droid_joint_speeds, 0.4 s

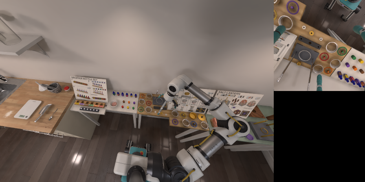R joints 118 50 -98 103 -71 98 144, 461 -176 1132, 0 0 -100, 1 100 0, 175, tips 0 -95 200, 82 48 200, -82 48 200. Torso joints 361. Base. Camera 76 6 1875, 56 9 -82, 16 -99 0

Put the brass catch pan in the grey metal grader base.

[-0.11, 0.38, -0.08, -0.02, -0.21, -0.02, 0.02, 0.19, 0.000, 0.044, 0.000, -0.036, -0.024, 0.001, 0.036, -0.024, 0.001, 0.000, 0.000, 0.005, 0.001]
